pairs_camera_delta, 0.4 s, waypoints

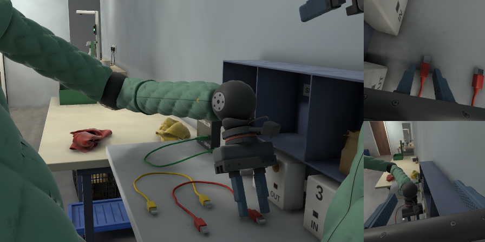R 220 -153 482, -13 -5 99, 97 -22 12, 110. L 134 164 693, 14 97 -22, -94 7 -33, 34. Camera 327, 1 -98 -22

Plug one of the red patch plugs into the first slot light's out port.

R: position x=+0 y=+0 z=+0 rotation rx=-0.1 ry=+0.0 rz=+0.0 | L: position x=+0 y=+0 z=+0 grip=-34
